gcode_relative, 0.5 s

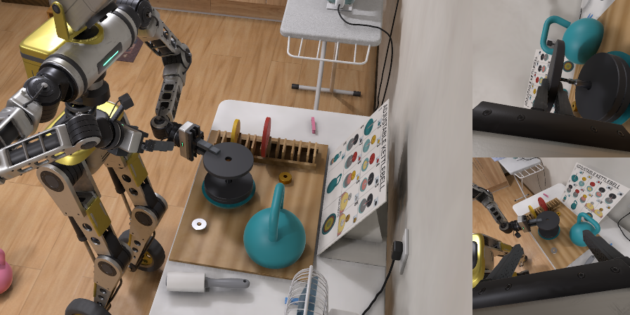R 353 -211 1185, 28 75 -60, 96 -24 13, 110. L 381 75 898, 98 -20 0, 0 0 -100, 12. Base. Camera 998 -1165 2204, -29 66 -69, 91 41 0

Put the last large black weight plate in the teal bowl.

T2 G91 G1 X0.3 Y1.2 Z-38.9 A0.2 B-0.2 C-0.1 S0.0
